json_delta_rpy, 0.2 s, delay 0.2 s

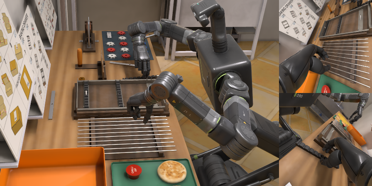R 385 -183 859, -1 14 -99, -14 98 14, 28, tips 15 24 125, 24 68 126, 6 67 126, -10 40 66, -22 39 60. L 467 339 970, 0 0 -100, -65 76 0, 24, tips 15 -27 125, 24 -66 125, 6 -67 125, -10 -41 66, -22 -39 60. Base. Camera 639 1454 1803, -12 -83 -54, -99 11 5

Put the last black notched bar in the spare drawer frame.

{"right": {"grip": 0.25}}
